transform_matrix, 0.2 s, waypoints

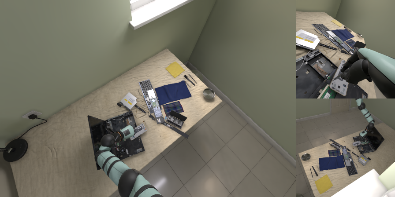R 420 13 876, 7 -2 -100, -9 -100 1, 0, tips 15 38 124, 21 53 126, 5 51 124, -12 43 55, -28 40 51. Base. Camera 246 -34 1777, 30 -22 -93, -59 -81 0
matrix: 0.993 -0.090 0.075 0.420 -0.089 -0.996 -0.018 0.013 0.076 0.012 -0.997 0.876; gripper: 0.000; thumb: 0.015 0.038 0.124; index: 0.021 0.053 0.126; middle: 0.005 0.051 0.124; ring: -0.012 0.043 0.055; little: -0.028 0.040 0.051
base: 0.000 0.000 0.000

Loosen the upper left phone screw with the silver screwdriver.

matrix: 0.993 -0.090 0.075 0.419 -0.089 -0.996 -0.018 0.013 0.076 0.012 -0.997 0.873; thumb: 0.017 0.055 0.118; index: 0.020 0.040 0.121; middle: 0.005 0.046 0.122; ring: -0.012 0.042 0.056; little: -0.027 0.040 0.051
